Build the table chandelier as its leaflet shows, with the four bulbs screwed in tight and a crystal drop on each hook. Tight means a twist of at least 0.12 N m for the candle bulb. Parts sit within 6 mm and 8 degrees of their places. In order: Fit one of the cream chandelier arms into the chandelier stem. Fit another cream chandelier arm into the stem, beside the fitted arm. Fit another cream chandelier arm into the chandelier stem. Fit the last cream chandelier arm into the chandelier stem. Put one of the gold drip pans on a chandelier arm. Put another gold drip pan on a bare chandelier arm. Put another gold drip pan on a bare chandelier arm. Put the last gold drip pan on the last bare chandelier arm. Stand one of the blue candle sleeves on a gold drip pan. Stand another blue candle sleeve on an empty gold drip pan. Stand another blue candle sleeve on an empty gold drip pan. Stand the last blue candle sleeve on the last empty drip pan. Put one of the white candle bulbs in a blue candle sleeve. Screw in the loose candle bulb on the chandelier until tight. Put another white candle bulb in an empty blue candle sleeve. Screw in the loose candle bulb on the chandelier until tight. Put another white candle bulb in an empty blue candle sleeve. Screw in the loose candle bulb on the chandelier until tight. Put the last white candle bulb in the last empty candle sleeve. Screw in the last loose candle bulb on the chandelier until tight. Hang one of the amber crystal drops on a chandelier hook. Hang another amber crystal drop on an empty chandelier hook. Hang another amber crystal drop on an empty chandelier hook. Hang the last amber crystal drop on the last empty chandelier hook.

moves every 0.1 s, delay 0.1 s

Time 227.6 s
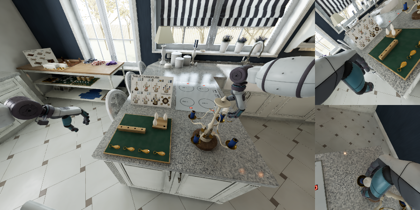C539 R609618380472591532559542432043t522526653i530589654m506589654e638526278 L379625358500600500452500412040t522472653i530411655m506412655e318550234 E513540

R501500504500443500500e506499492
R500499505500441500500e506499492
R499500504500441500500e506502491
R498500504501441500500e506504492
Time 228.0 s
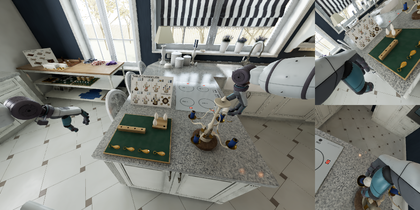C539 R609618381458591505590542487042t522526653i530589654m506589654e640525275 L379624357500600500452500412040t522472653i530411655m506412655e318549234 E513540

R497499504501442500500e506504491
R497502503501443500500e505507494
R497500503501444500500
R497499502501445501500e504507496
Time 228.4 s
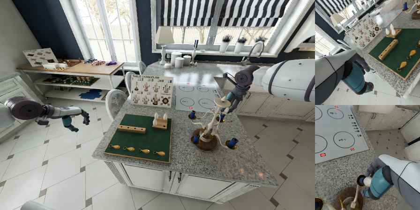C539 R608618381467591473571542556042t522526653i530589654m506589654e642528273 L379625358500600500452500412040t522472653i530411655m506412655e318550234 E513540

R496501500500447501500
R496500500501448501500
R496498499501449501500e501508501
R497500498500449501500e499507503
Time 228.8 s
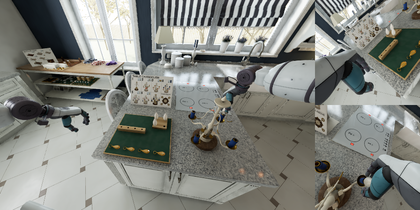C539 R607618380494591458514542589042t522526653i530589654m506589654e643531272 L379624358500600500452500412040t522472653i530411655m506412655e318550234 E513540

R496500498500448500500
R496500498500447500500
R498500497500446500500e498520505
R499501496499445501500e498528505
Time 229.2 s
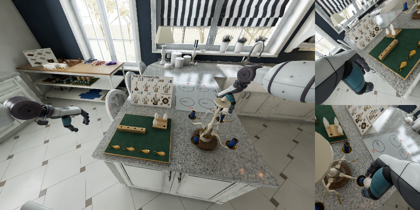C539 R607618380524591465451542576042t522526653i530589654m506589654e642536274 L379624358500600500452500412040t522472653i530411655m506412655e318549234 E513540

R500501495499445501500e497526506
R501502495499443500500e496517508
R501500495499442499500e495508508
R501499496499441499500e494504509
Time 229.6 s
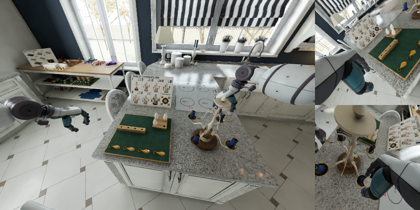C539 R608618379542591497410542509042t522526653i530589654m506589654e641544276 L379624357500600500452500412040t522472653i530411655m506412655e318549234 E513540

R502499496499441500500e494501508
R503500497499441500500e495500506
R504501498499441499500
R505501498499441498500e498498504
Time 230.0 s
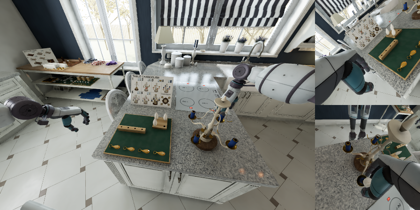C539 R609618379533591526427542447042t522526653i530589654m506589654e640545278 L379625358500600500452500412040t522472653i530411655m506412655e318550234 E513540

R505500499499441498500e500496501
R505499500499441499500e501495499
R504500501499444499500e501496498
R503500501499464499500e501496498
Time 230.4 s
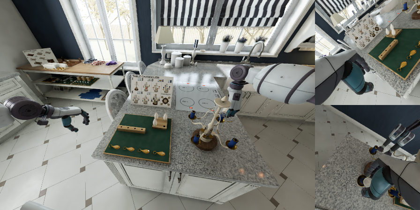C539 R609618379503591542490542410042t522526653i530589654m506589654e640543277 L379624358500600500452500412040t522472653i530411655m506412655e318549234 E513540

R502500500500485499500
hold
hold
hold
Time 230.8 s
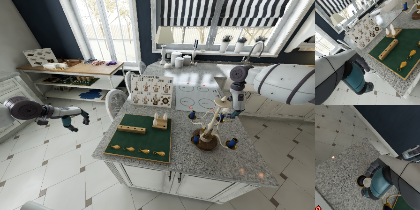C539 R609618379494591542511543410042t522526653i530589654m506589654e641543277 L379624358500600500452500412040t522472653i530411655m506412655e318549234 E513540

hold
Rt500503500m500499500
Rt500506500i500496500m500495500
Ri500493500m500492500
Rt500505500i500491500m500495500
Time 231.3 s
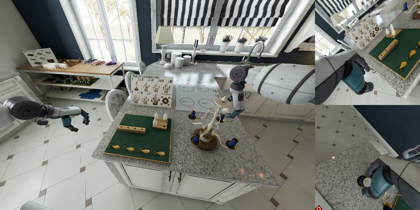C539 R609618379495591542511542410034t522531653i530586654m506585654e641543277 L379624358500600500452500412040t522472653i530411655m506412655e318549234 E513540

Rt499504500i500497500m500495500
Rt499500500i500501500m500499500
Rt501510498i500496499m500496499
Rt502519494i500489497m501494497
R499500500500504500500t502518495
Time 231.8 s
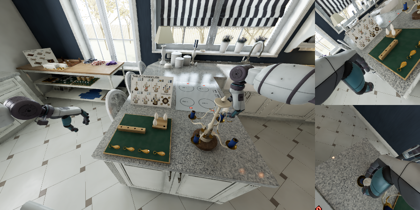C539 R609618379495591542511542410029t522533653i530583654m505583655e641543277 L379624358500600500452500412040t522472653i530411655m506412655e318549234 E513540

R498500500500523500500t501518495i499489497m501492497
R496500500500545500500t501519495i499488497m500491498e497503504
R495501500500557500500t501520494i499487496m500490497e497503504
R495501500500560500500t502523493i499485496e498502502
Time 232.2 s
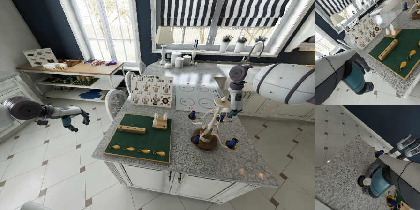C539 R609618379512591540475542413027t522535653i530582654m506583655e639544279 L379624358500600500452500412040t522472653i530411655m506412655e318549234 E513540

R496501501500560500500t502525492i499484495m501489496e500503500
R497501502501560500500e502502498
R497501503501559501500
R498500504501559501500i500485496m501490497e504499493
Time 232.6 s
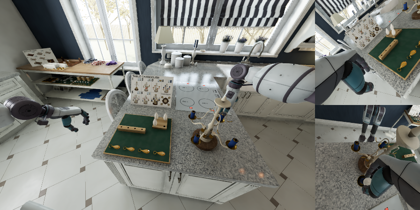C539 R608618379540591514415542469027t522534653i530581654m505582654e640545279 L379624357500600500452500412040t522472653i530411655m506412655e318549234 E513540

R499501504501560500500e505497492
R500500505501560500500e506495490
R501501504502559500500e508496489
R502501504502557500500e508495489
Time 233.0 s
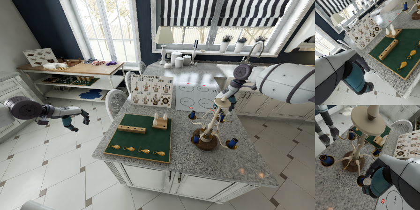C539 R608618379537590479420543542027t522535653i531581654m506583655e641543276 L379625358500600500452500412040t522472653i530411655m506412655e318550234 E513540

R502501504501556500500e507494490
R503501503501555500500e506493490
R503501503501554499500
R504501502501554499500
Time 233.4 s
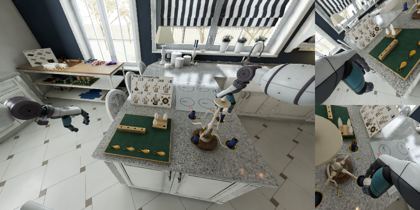C539 R607618380516590460464543583026t522535653i531581654m506583655e643541273 L379625358500600500452500412040t522472653i530411655m506412655e318550234 E513540

R504501502501554499500e505493493
R505501501501554499500e504491494
R505501500501554499500e502492496
R504500498501554499500e501493497
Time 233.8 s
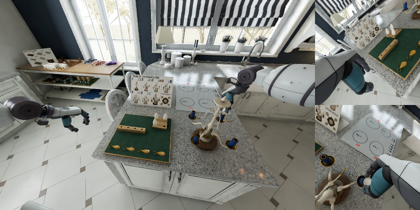C539 R608618381485590460531543585026t522535652i531581654m506583655e644538271 L379625357500600500452500412040t522472653i530411655m506412655e318549234 E513540

R504501498500554499500m501488496e500495500
R504501497500555500500e499496502
R503501497500556500500e497497504
R502500496499557499500
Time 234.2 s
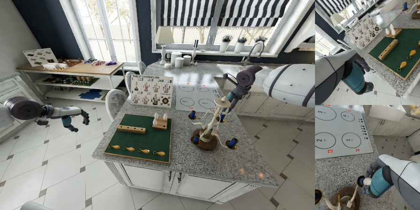C539 R608618381459590487585543531026t522535652i531581654m506583655e644536271 L379624358500600500452500412040t522472653i530411655m506412655e318549234 E513540

R501501495499558499500e494499509
R501501495499559500500e494500510
R500501495499557500500e494500510
R499501496499546500500e494501509
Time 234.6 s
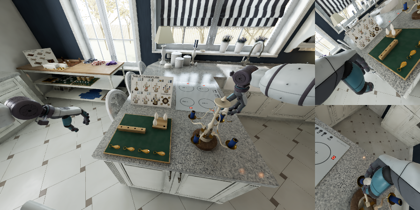C539 R609618381461590516584543467026t522535653i531581654m506583655e642536274 L379625358500600500452500412040t522472653i530411655m506412655e318550234 E513540

R499501497499533500500
R499501498499525500500
R499501499499523501500e497500505
R498501499500521501500e494483506
